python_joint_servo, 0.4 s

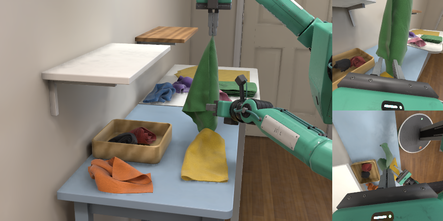R joints 128 7 -96 83 -52 94 -14, 496 75 1175, -1 2 -100, -100 1 1, 2. L joints 8 71 -23 141 51 -19 4, 471 181 946, 63 -75 -21, -78 -60 -20, 30. Torso joints 536. Base. Camera 376 1408 1328, 19 -93 -31, -98 -21 1
right.servo_j([2.240, 0.130, -1.667, 1.446, -0.903, 1.635, -0.253])
right.gripper.move(0.002)
left.servo_j([0.148, 1.236, -0.408, 2.454, 0.898, -0.323, 0.068])
left.gripper.move(0.030)
torso.move(0.536)
base.move(0.000, 0.000, 0.000)

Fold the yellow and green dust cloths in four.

right.servo_j([2.239, 0.130, -1.667, 1.445, -0.903, 1.636, -0.255])
right.gripper.move(0.001)
left.servo_j([0.179, 1.200, -0.435, 2.443, 0.895, -0.350, 0.053])
